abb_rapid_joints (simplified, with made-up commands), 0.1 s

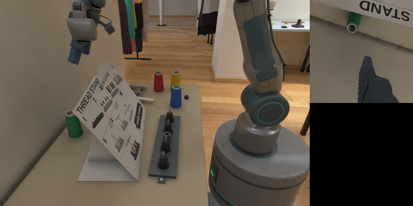R joints -5 15 80 4 59 0, 652 74 333, 42 10 -90, -9 99 7, 72. Torso joints 22. Base. Camera 303 688 558, 13 -85 -51, -99 -14 -2
MoveAbsJ [-5.4,14.7,80.2,4.1,59.4,0.0], v10, fine, tool0;
g_MoveTo 72.3;
Set_torso [21.7];
Set_base [0.0,0.0,0.0];

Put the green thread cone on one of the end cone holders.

MoveAbsJ [-5.2,22.5,71.7,3.9,65.8,-0.3], v400, fine, tool0;
